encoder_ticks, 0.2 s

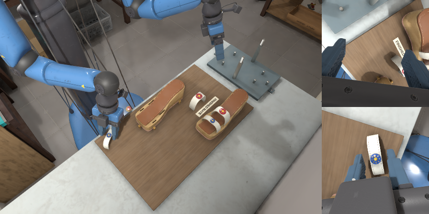R joints -15 -11 113 -20 -101 85, 377 -211 67, 9 -32 -94, -96 -28 1, 39. L joints 8 9 114 0 -103 -149, 532 279 191, 34 5 -94, 60 -78 18, 94. Torso joints 747. Camera 725 -377 809, -30 43 -85, 81 58 1
1875,1927,3332,1825,894,3013,39,2140,2150,3346,2049,875,354,94,747

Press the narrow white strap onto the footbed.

1883,1924,3313,1827,918,3012,39,2140,2150,3346,2049,875,354,94,747
